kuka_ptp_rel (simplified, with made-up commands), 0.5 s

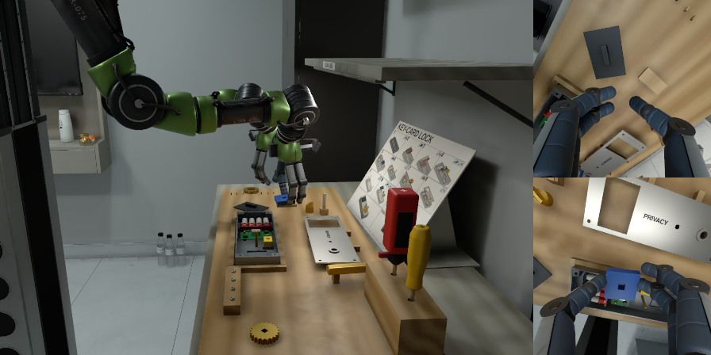R joints -18 20 72 40 -90 88, 552 2 124, 5 1 -100, 33 -94 1, 40, tips 0 -28 146, 12 32 147, -12 26 148. L joints -11 0 96 -29 -68 -130, 517 187 113, 0 -1 -100, 82 57 -1, 17, tips 0 18 145, 12 -16 146, -12 -17 146. Torso joints 823. Base. Camera 439 -1056 465, 5 96 -27, 100 -5 0

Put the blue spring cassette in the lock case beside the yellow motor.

R: PTP_REL {A1 0.24, A2 -10.96, A3 17.04, A4 -16.52, A5 -13.65, A6 -48.03}
R: GRIP(25.4)
L: PTP_REL {A1 0.03, A2 0.03, A3 -0.07, A4 0.02, A5 0.03, A6 -0.01}
L: GRIP(17.6)
